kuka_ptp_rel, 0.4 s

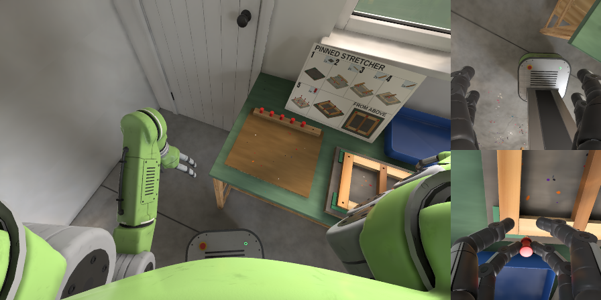R joints 67 43 22 35 137 124 0, 309 -740 100, 0 1 -100, 35 94 1, 27, tips 19 -22 146, 18 21 147, -18 12 147, -18 -12 147. L joints -7 -57 91 82 110 160 -153, 352 163 146, 0 0 -100, 0 -100 0, 126, tips 18 74 147, 18 -74 147, -18 -74 147, -18 74 147. Torso joints 676. Base. Camera 97 -6 745, 48 -2 -88, -5 -100 0

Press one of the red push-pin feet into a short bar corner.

R: PTP_REL {A1 2.24, A2 6.42, A3 -7.79, A4 -3.42, A5 4.09, A6 -7.25, A7 7.43}
R: GRIP(26.8)
L: PTP_REL {A1 0.12, A2 0.06, A3 -0.03, A4 -0.05, A5 0.06, A6 -0.03, A7 -0.07}
